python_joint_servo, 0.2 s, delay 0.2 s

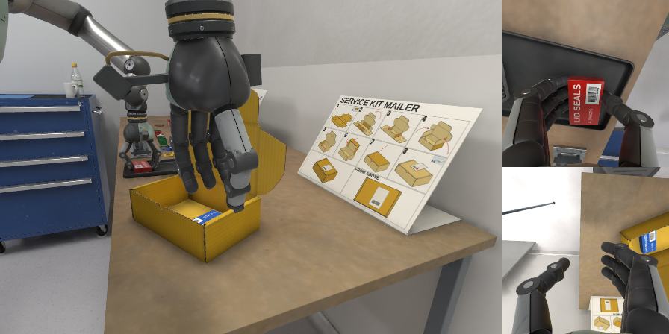R joints 109 79 -109 138 -83 -3 56, 371 -344 198, 11 1 -99, -5 100 0, 49, tips 0 -34 145, 23 32 146, 0 33 147, -23 33 147. L joints 88 67 -123 120 -58 -17 139, 364 339 22, -1 -1 -100, -100 -2 1, 45, tips 0 32 144, 23 -32 146, 0 -31 146, -23 -30 146. Torso joints 786. Base. Camera 264 -607 310, 46 83 -31, 88 -47 3
right.servo_j([1.904, 1.375, -1.910, 2.408, -1.452, -0.060, 0.972])
right.gripper.move(0.049)
right.move_thumb(0.000, -0.034, 0.145)
right.move_index(0.023, 0.032, 0.146)
right.move_middle(0.000, 0.033, 0.147)
right.move_ring(-0.023, 0.033, 0.147)
left.servo_j([1.536, 1.169, -2.152, 2.088, -1.020, -0.289, 2.425])
left.gripper.move(0.045)
left.move_thumb(0.000, 0.032, 0.144)
left.move_index(0.023, -0.032, 0.146)
left.move_middle(0.000, -0.031, 0.146)
left.move_ring(-0.023, -0.030, 0.146)
torso.move(0.786)
base.move(0.000, 0.000, 0.000)

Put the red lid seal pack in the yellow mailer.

right.servo_j([1.904, 1.376, -1.910, 2.409, -1.453, -0.060, 0.972])
right.move_middle(0.000, 0.032, 0.147)
left.servo_j([1.624, 1.219, -2.099, 2.177, -1.150, -0.239, 2.487])
left.gripper.move(0.030)
left.move_thumb(0.000, 0.002, 0.133)
left.move_index(0.023, -0.012, 0.141)
left.move_middle(0.000, -0.013, 0.142)
left.move_ring(-0.023, -0.014, 0.142)
